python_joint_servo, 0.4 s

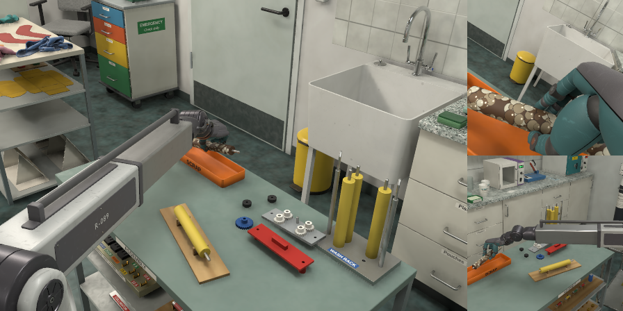R joints -49 83 284 -9 -31 32, 653 705 89, 7 35 -93, 87 43 23, 24, tips 14 26 122, 24 64 123, 6 64 123, -7 29 64, -17 31 56. Torso joints 687. Base. Camera 147 -568 818, 37 79 -49, 91 -41 2
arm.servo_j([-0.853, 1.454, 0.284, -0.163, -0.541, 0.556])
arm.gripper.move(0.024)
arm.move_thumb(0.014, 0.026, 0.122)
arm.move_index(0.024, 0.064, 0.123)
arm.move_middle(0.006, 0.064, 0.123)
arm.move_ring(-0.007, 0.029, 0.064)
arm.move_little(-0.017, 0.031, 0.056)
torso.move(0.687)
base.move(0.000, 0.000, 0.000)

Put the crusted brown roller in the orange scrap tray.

arm.servo_j([-0.869, 1.435, 0.307, -0.102, -0.538, 0.759])
arm.gripper.move(0.009)
arm.move_thumb(0.016, 0.047, 0.115)
arm.move_index(0.022, 0.052, 0.120)
arm.move_middle(0.005, 0.054, 0.119)
arm.move_ring(-0.008, 0.029, 0.063)
arm.move_little(-0.017, 0.031, 0.057)
